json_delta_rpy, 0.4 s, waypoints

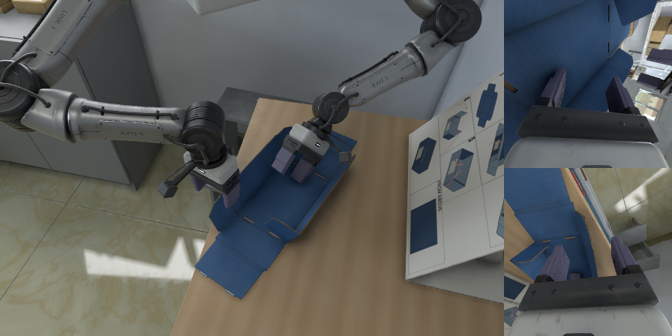R 399 -262 104, 3 1 -100, -88 -48 -3, 70. L 385 -75 45, 27 -75 -61, -6 -64 76, 68. Camera 869 -386 733, -59 26 -76, 44 90 -4

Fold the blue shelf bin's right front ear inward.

{"right": {"position": {"x": -58.5, "y": -61.8, "z": -25.3}, "rotation": {"roll": 1.9, "pitch": -3.2, "yaw": -0.1}}, "left": {"position": {"x": -1.1, "y": -0.7, "z": -9.9}, "rotation": {"roll": -0.3, "pitch": -0.2, "yaw": 0.2}, "grip": 0.74}}
